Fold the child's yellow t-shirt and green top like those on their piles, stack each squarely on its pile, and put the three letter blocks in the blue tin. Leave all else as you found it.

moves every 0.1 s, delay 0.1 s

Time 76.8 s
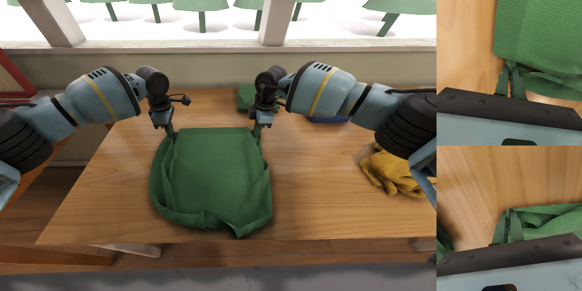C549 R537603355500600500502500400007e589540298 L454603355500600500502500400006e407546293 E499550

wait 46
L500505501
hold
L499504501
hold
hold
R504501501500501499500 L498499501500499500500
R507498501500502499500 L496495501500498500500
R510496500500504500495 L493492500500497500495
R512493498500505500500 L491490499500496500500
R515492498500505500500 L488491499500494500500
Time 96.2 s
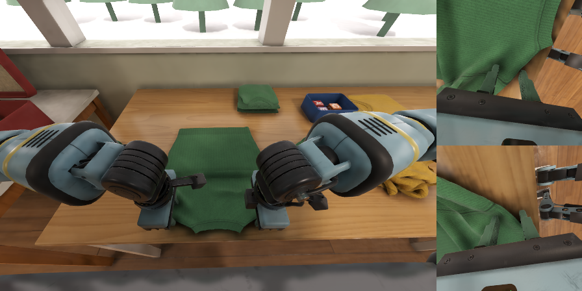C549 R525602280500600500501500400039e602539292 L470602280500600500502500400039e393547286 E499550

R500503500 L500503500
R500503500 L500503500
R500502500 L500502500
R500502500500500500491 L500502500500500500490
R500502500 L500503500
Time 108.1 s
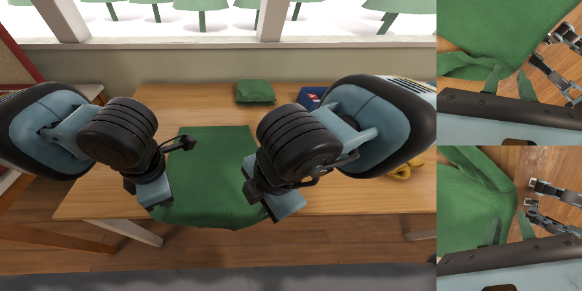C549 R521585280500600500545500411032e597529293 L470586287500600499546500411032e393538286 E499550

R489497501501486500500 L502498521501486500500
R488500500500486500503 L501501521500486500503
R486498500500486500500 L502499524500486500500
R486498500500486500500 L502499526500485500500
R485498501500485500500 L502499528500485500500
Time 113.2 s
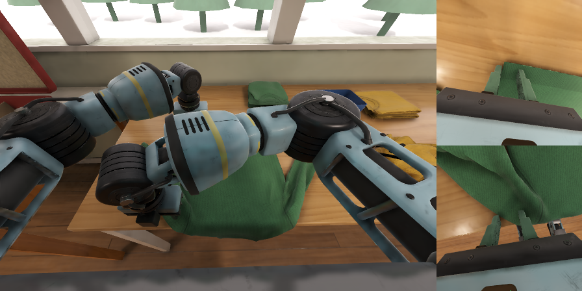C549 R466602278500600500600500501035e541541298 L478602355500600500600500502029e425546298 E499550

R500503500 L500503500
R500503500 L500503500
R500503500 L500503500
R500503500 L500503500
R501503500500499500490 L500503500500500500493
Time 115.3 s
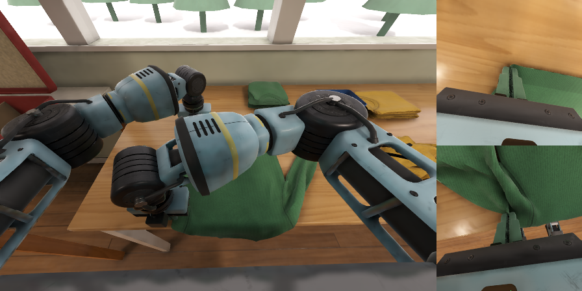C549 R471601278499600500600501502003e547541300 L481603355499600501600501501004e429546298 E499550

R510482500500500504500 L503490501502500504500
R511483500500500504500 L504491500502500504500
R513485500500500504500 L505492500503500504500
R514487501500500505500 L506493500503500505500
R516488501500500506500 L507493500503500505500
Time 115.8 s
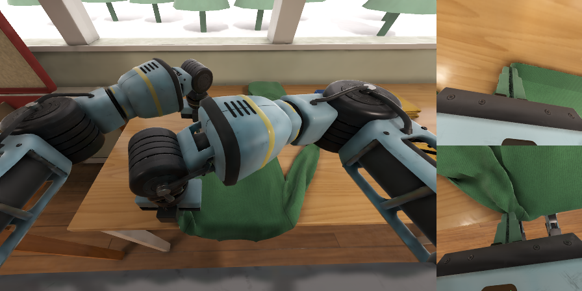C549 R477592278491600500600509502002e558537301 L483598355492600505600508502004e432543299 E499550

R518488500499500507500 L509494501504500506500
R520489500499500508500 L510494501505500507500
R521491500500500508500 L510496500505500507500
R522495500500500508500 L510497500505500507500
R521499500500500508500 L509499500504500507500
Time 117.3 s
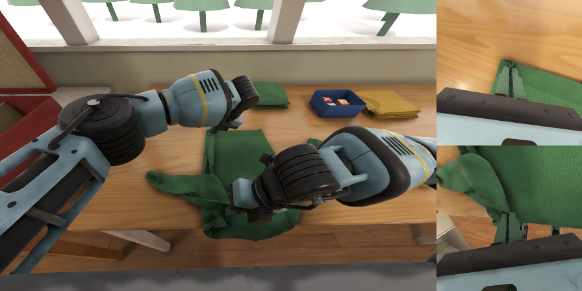C549 R507597279452588499588548501002e611553285 L496600355460588527592539507004e454542297 E499550

hold
R500500500 L499500500
hold
hold
hold
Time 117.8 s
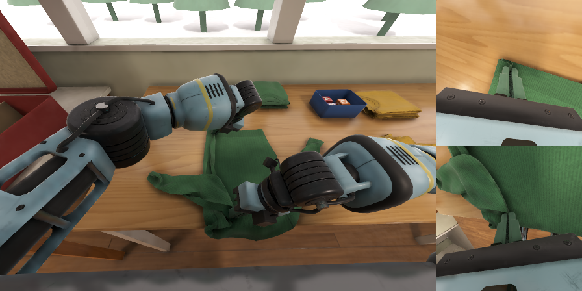C549 R509600279450587499587550501002e614555283 L497601355458586528591541508004e456543297 E499550

R502499500 L503499500
R504498500 L505498500501500499500
R505497500 L506497500502500499500
R505497500 L505497501502500499500
hold
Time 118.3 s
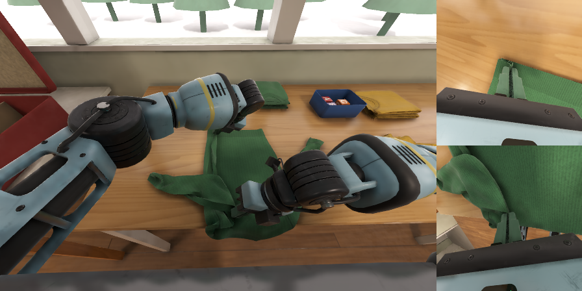C549 R511599279450587499587550501002e616554281 L499600355460586530591540509004e457542297 E499550

L501500500
hold
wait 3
R500500500500500500522 L500500500500500500520
hold
hold
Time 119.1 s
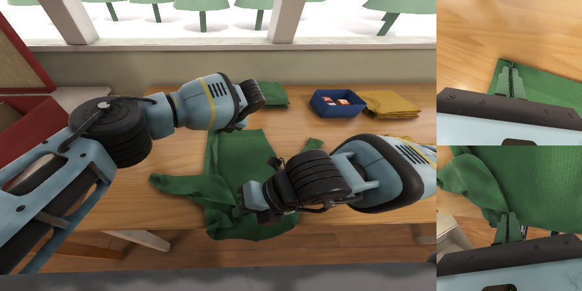C549 R511599279450587499587550501004e616554281 L499600355460586530591540509011e457542297 E499550

hold
hold
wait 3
R502494500500500499500 L504493499499501498503e499493500
R504487500500500497503 L508486498498501496504e500488500
R507484500500500496500 L506482496497500494500
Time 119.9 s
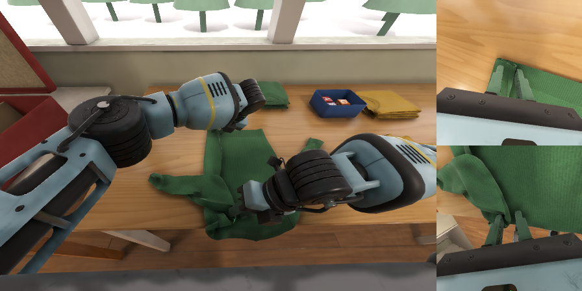C549 R511597279451587499587549501024e616552281 L500598355462588530592538507028e457540297 E499550

R510483500500500495503 L503481494496500493500
R513480502500500494500 L497478493495500493500
R516478503500500493500 L492475490493500492503
R521476505500500492500 L482475486492500490500
R525476508500500492503 L474476483492500489500
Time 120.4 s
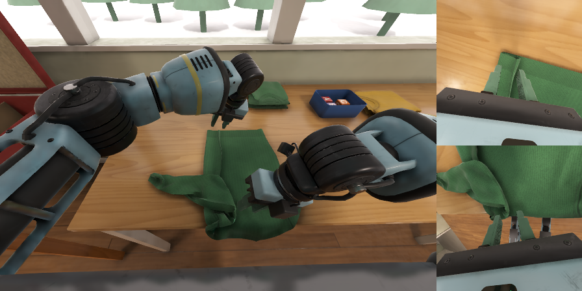C549 R519586280461592500592539501030e618542281 L499586351475595520597525504031e445534299 E499550

R527481509500500492500 L470484482493500491500
R529487510499500492500 L470493482494500493503e456499498
R529491510499500492500 L470499481494500495500
R529493511500500493500e511490487 L469500481495500495500
R530494512500500493500 L467502480496500496500
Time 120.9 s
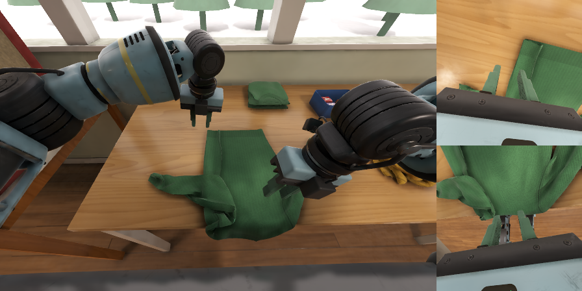C549 R534578285475597499597525501033e625536274 L483580341489599509599511502034e420535297 E499550

R531494513500500493504 L466502479496500496500
R532495513500500493500 L465502479496500496500
R533496514500500493500 L463502478496500496504
R534496515500500493500 L462502477497500497500e458503479
R536496517501500493500 L461504477497500498500e460502477
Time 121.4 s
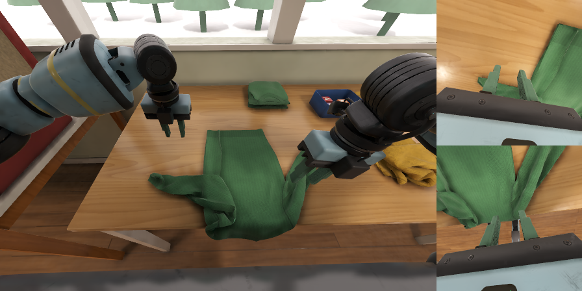C549 R552575292487599499599513501037e631534266 L463581329497600503600503501038e396538288 E499550

R537497518501500494500 L460504476497500498500e461503474
R537498518500500494503 L459505475
R538499519500500494500 L456505475499500499500
R536500518500500495500 L458506476499500499503
R523500512 L474504485
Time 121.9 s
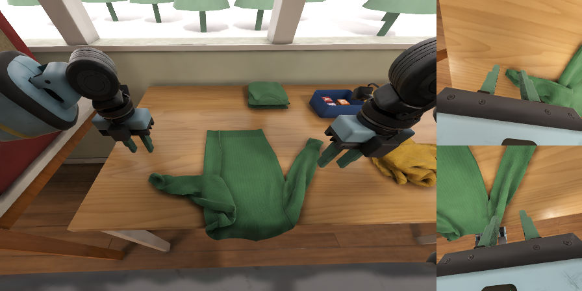C549 R572574303498600499600502501040e636535258 L440583316500600501600500501038e375541271 E499550

R508500504 L492501495
L500500500
hold
L500500500
hold
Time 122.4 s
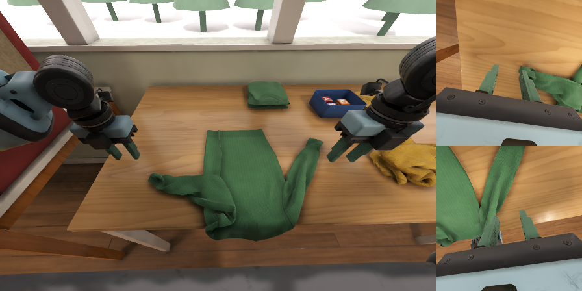C549 R576574305499600500600501501040e637535258 L436584313500600500600500501041e373541269 E499550

hold
L513508494500506500500
L526517488500512500500
L527521487500513501500
L521520489500512500500
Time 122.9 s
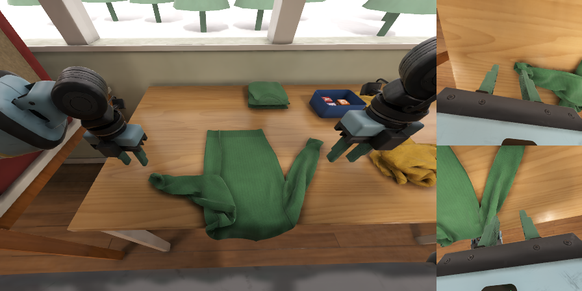C549 R576574305500600500600500501040e636535258 L444590309500600500599500488041e377544273 E499550

L515520492500510500500e506506506
L510520494500509500500
L507520495500507500500
L504519496500505500500
L502512499500503500500
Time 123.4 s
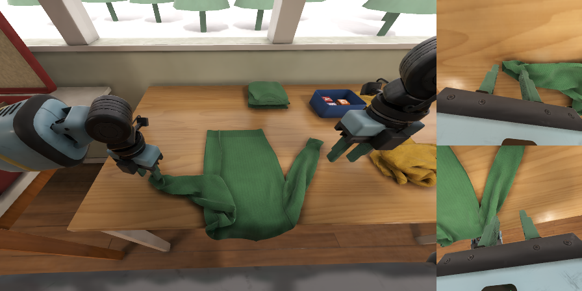C549 R576574304500600500600501501040e636535258 L450601306500600500596500472041e379548275 E499550

hold
L500500500
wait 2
L500501500
L500502500
L500503500
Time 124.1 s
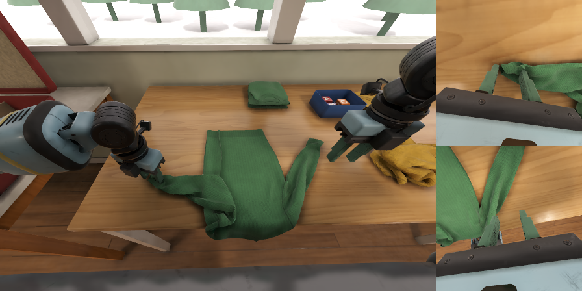C549 R576574305499600500600501501040e637535258 L450602306500600500596500472041e379549275 E499550

L500503500
L500503500500500500497
L500503500500500500490
L499503500
L499503500500500500497
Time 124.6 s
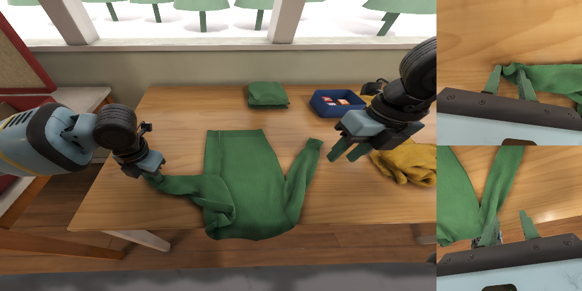C549 R576574305499600500600501501040e636535258 L450603306500600500596500471031e379549275 E499550

hold
L499503500499500500490
L499503500499500500490
L499503500500500501500
hold
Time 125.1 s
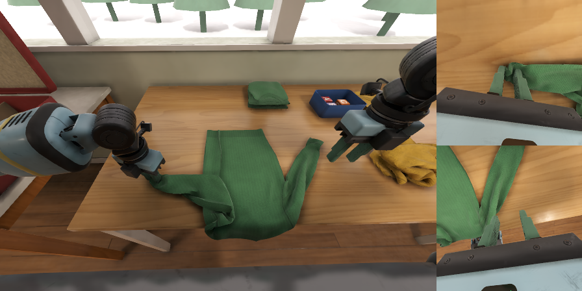C549 R576574305499600500600501501040e636535258 L450603306500600500596500471019e379550275 E499550

L499503500500500501491
hold
hold
hold
L500503499499500500495
L500503499499500500495
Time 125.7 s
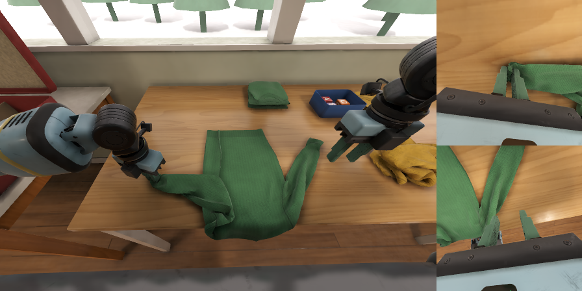C549 R576574305499600500600501501040e636535258 L450603306500600500596500471005e379549275 E499550

hold
hold
hold
L499503500500500501490
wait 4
L503489499499502500500
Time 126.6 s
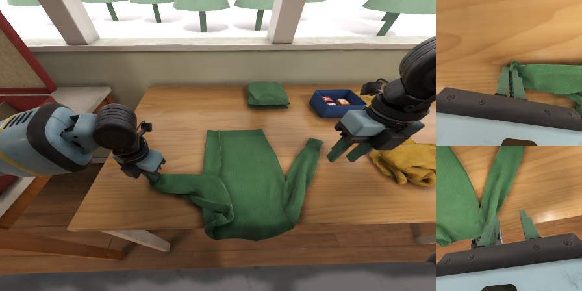C549 R576574305499600500600501501040e636535258 L450603306500600500596500471004e379549275 E499550

L507475499499503500500
L511467499500504500500
L514467498500506500500
L516467498500507500500
L517467498500507500500
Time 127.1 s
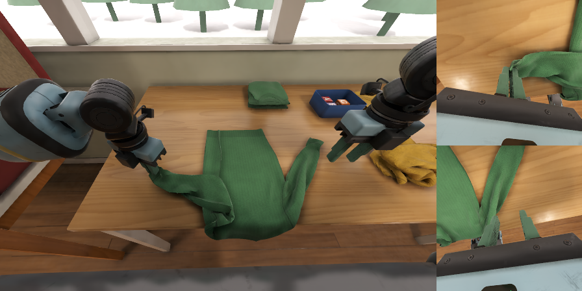C549 R576574305500600500600500501040e636535258 L456587305500600500593500463004e384543280 E499550

L521466498500509500500e517480514
L525464499500510500500e523476516
L530463499499512500500e527468516
Re500499500 L534463499499514500500e530467515
L537465499500515500500e532468513
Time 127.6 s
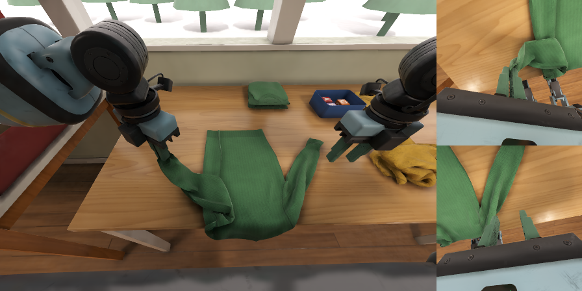C549 R576574305500600500600500501040e636535258 L471567304499600499583500444004e397529288 E499550

L538467499500516499500e535466510
L537474500500516499500
L536481501500516500500
L535488503500516500500e533484506
L534492505501516500500e532482503
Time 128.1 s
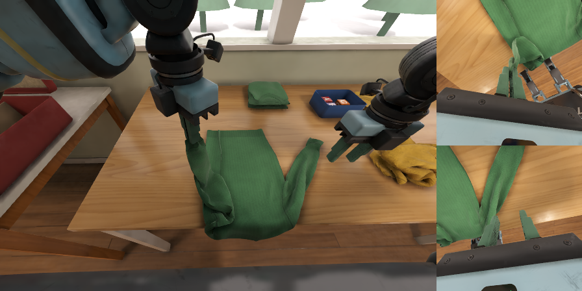C549 R576574305500600500600500501040e637535258 L489555304499600499565499424004e413518293 E499550

L532495508501516499500e531491504
L531497510500517499500e532498505
L531497513500517500500
L529498513501516500500
L518499508501510500500
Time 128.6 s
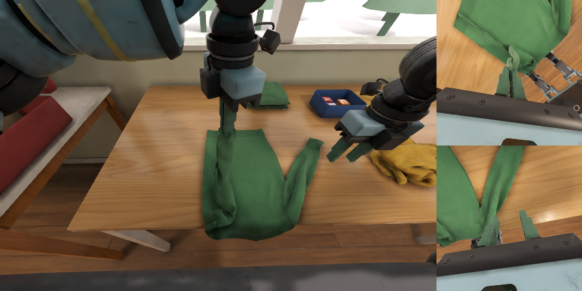C549 R576574304500600500600500501040e636535258 L508552310499600499535499406004e435513295 E499550

hold
hold
L499500500500500499500
hold
hold
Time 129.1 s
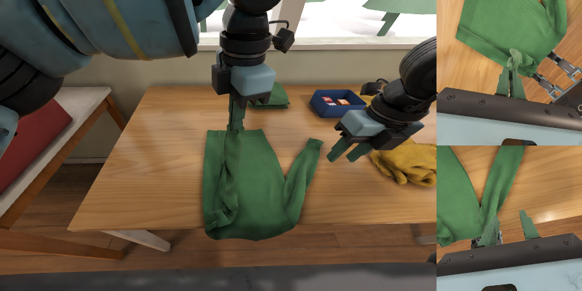C549 R576574305499600500600501501040e636535258 L510552311500600500532500405004e436514295 E499550

hold
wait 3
L500504512501506500500
L500507523502511500500
L499510527502512500500
L498513527503511500500
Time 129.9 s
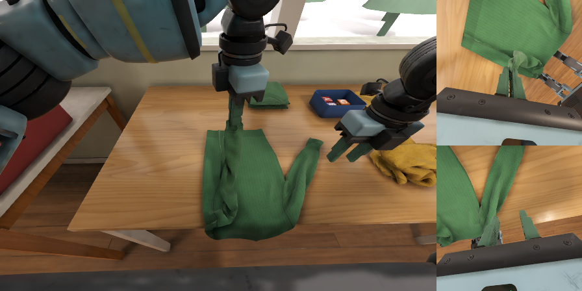C549 R576574304500600500600500501040e636535258 L509555319500600501520501402004e437516296 E499550

L497515526503510500500
L497517525503508500500e501508502
L497519524504506501500e501505501
L496521524504505500500e499509502
L495524524505504500500
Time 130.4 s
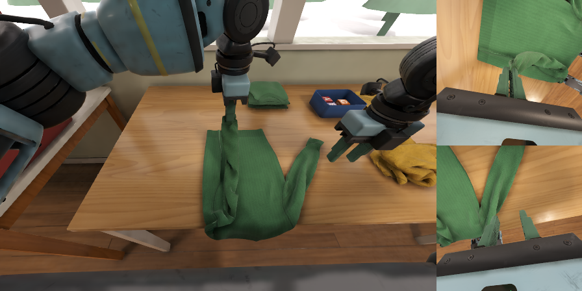C549 R576574304500600500600501501040e636535258 L508565332500600507506507400004e438521297 E499550

L493528524505503500500
L492533524505502500500
L491536524506501500500
L491536521506501501500
L492534518506501501500
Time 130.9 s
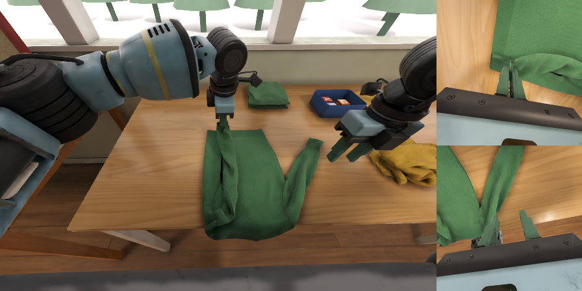C549 R576574304500600500600500501040e637535258 L504583345500599517502517401004e436531299 E499550

L493531515507501500500e494511501
L493527513507500500500
L494524510507500500500
L495521508507500500500
L497513504
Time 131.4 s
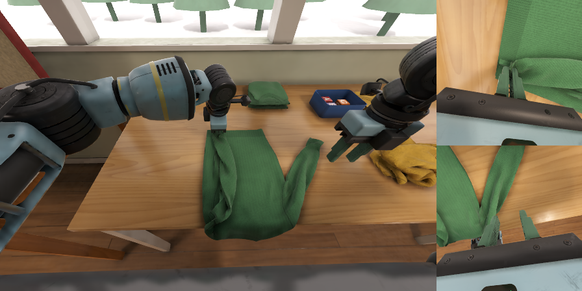C549 R576574305499600500600501501040e637535258 L500597352500596529502529404004e433538299 E499550

L499504501
hold
hold
L500500500501500500500
hold
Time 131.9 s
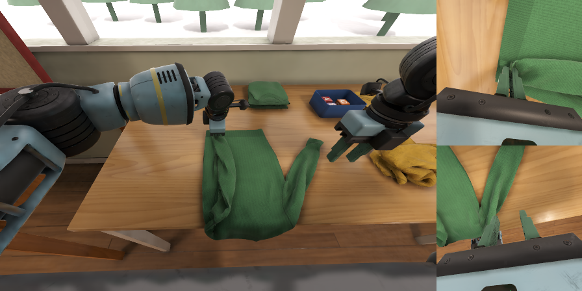C549 R576574305499600500600501501040e636535258 L500598352500595530502530405004e432538299 E499550

L499500500
L496500502499500500500
L493500504498500500500
L491501505497500500500
L491501505497500500500
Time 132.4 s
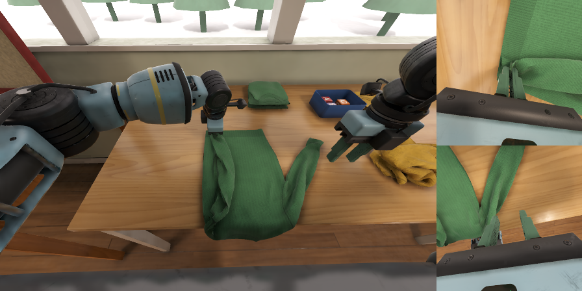C549 R576574305499600500600501501040e637535258 L497599353500596528502528404004e431539299 E499550

L494501503
hold
hold
hold
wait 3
L500500500500500500520
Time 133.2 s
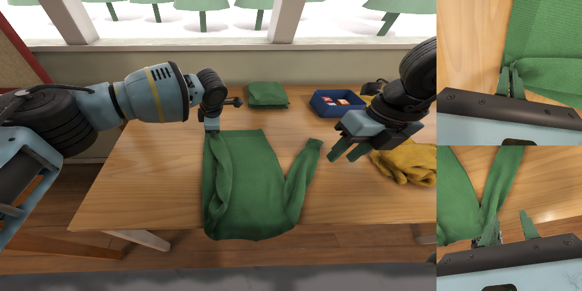C549 R576574305499600500600501501040e637535258 L496599354500596526502526404004e431539299 E499550

hold
hold
hold
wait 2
R496501503 L500490499499498500500
R491501507 L501481498497497499503
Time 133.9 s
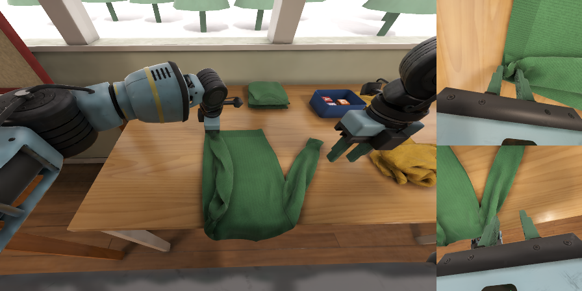C549 R576574305499600500600501501040e636535259 L496599354500597526502526404024e431538299 E499550

R489502510 L501478497497496499500
R488502510e492496513 L500480496497495499503
R488502510 L500484496497495499500
R487501511 L500488496498494499500
R486503512 L499492495498493499500e499492499
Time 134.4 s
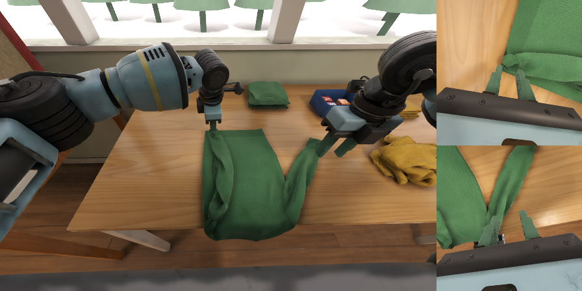C549 R570574310500600499600500501040e631534266 L496588352499598521511521403027e431534299 E499550

R485503512500500499497 L498494494498493498500
R485502513 L498495493498493498500
R485503514 L498496492498493499503
R484503514 L497495491498492499500
R483503513 L497495490498491499500
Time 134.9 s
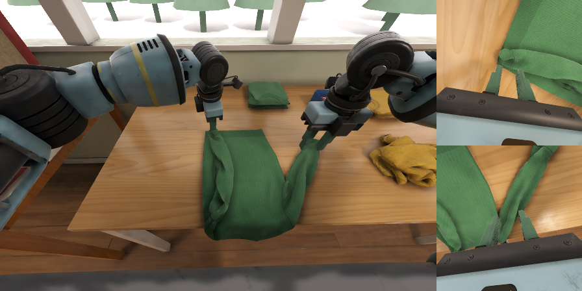C549 R562576316501600499600499501037e626534273 L495585349499598518523517404028e430532298 E499550

R483502514 L496496489498491499500
R483503515 L496496489498491499500
R483503515 L496496487498491499500
R483503514501500500497 L495497486498491499500
R482503514 L493497485498490499500
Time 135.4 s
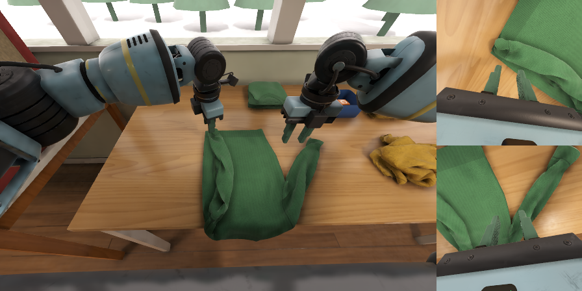C549 R552578325500600499600500501037e615534283 L493583342498599514541513410030e425531298 E499550

R482503515 L494497484498489499500
R482503516 L494497484498488498500
R482503515 L493497483498488498500e487496497
R482503515e480498512 L492498481498488499500
R482502515 L492498480498488499500
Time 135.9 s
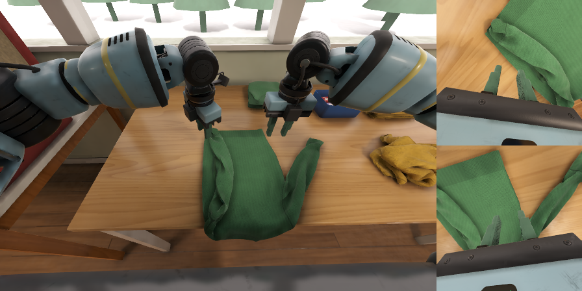C549 R542579333501600500600499501034e604534290 L489581333499599510560509421030e418529296 E499550

R483502515 L491497480498488499500
R483504514500499500500 L491498479498487499503
R483503515 L491498478498486499500
R484503514 L490498476498486499500
R484503514 L489498476498486499500
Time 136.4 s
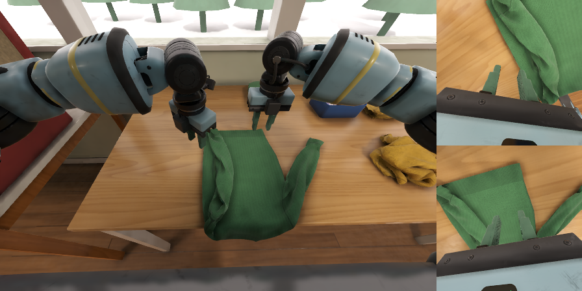C549 R532581341501600500600500502034e593535296 L484580321498600507578505438033e410529294 E499550

R484502513501500500497 L489499475498485499500
R485502513 L489499474498485499500
R486502513 L489499474498485499500e485496493
R486503512 L488499473498484499500
R486502511 L488499471498483499500
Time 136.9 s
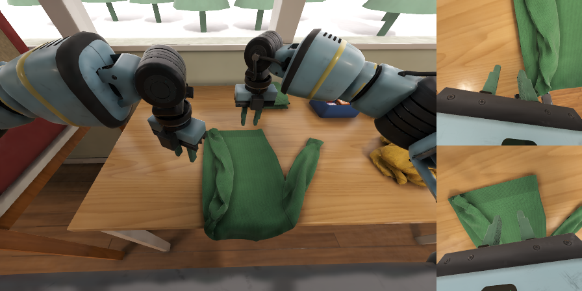C549 R524583348501600500600499502031e582535299 L478579307499600504593502463033e401528290 E499550

R487502511 L487499471498483499500
R488502510 L487500470498483499500
R489502509 L487500469498482499500
R491502508 L487500471498483500500
R495501504 L492500482499489500500
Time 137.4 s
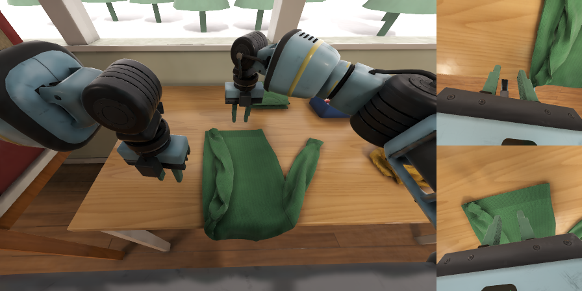C549 R517584354501600500600499502031e573535301 L470579291500600501600500495033e392528285 E499550

Le496495497
R500500500
hold
hold
B500496500
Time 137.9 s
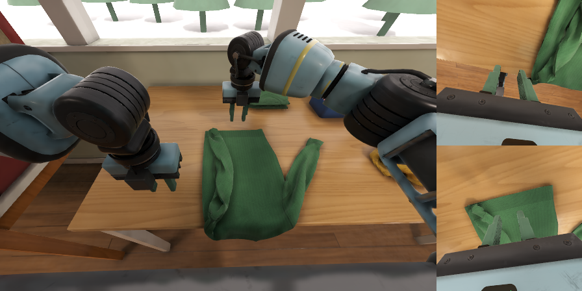C549 R517584355501600500600499502031e572535301 L469579288500600500600500502033e392527284 E499550

B500488500
B500481500
B500475499
B500471499
B499469499
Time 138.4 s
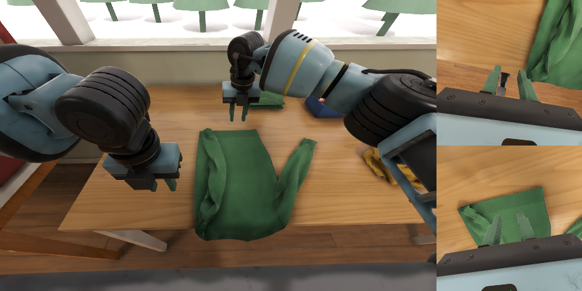C549 R517584355501600500600499502031e573535301 L469579288500600500600500502033e392527284 E499550

B499469500
R500500500 B500472500
L499500500 B500477500
B500484499
B500492499
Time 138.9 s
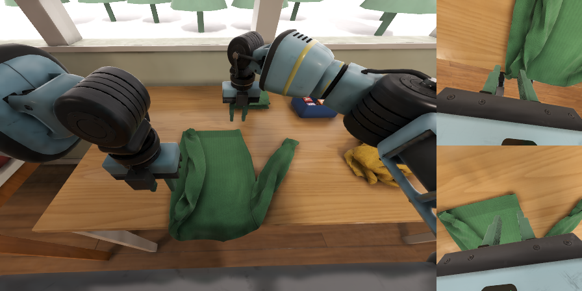C549 R516584355500600500600500502031e573535301 L469579288500600500600500502033e392527284 E499550

hold
hold
hold
hold
hold
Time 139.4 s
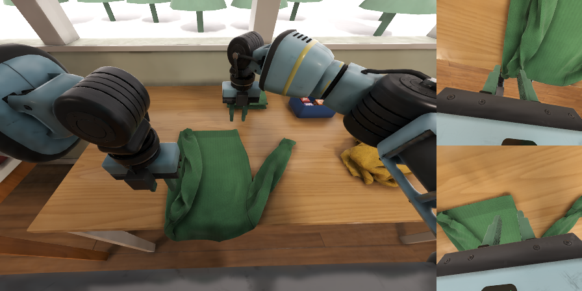C549 R517584355501600500600499502031e572535301 L469579288500600500600500502033e392527284 E499550

hold
hold
L522500498
R500501501 L545500496
R502502502 L553501495
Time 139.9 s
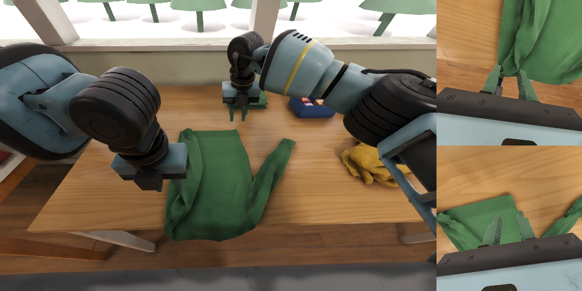C549 R517584355501600500600499502031e573535301 L476579287500600500600500502033e396526287 E499550

L549502495
R500502500 L545503495e547496514
R499503500 L542503495e544496510
R500504501 L540503496e540497507
R500504501 L537503496
